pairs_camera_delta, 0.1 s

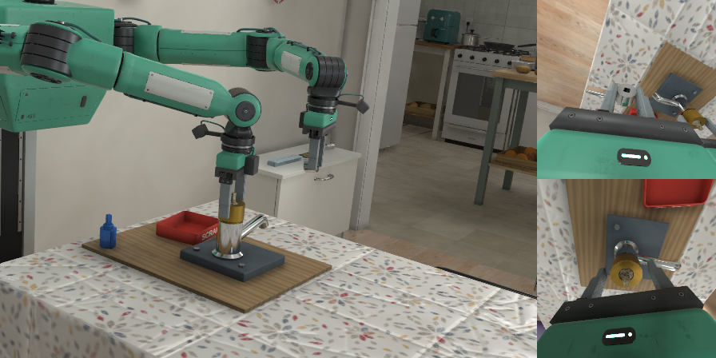R -76 57 1523, -10 96 26, 29 -23 93, 76. L 107 -37 1688, -10 96 26, -35 22 -91, 33. Base. Camera 595, 10 -96 -26

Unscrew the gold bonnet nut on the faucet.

R: position x=+0 y=+0 z=+0 rotation rx=-2.9 ry=+28.3 rz=+7.8 | L: position x=+0 y=+0 z=+0 grip=-33 | base forward=+0 left=+0 turn_left=+0.0
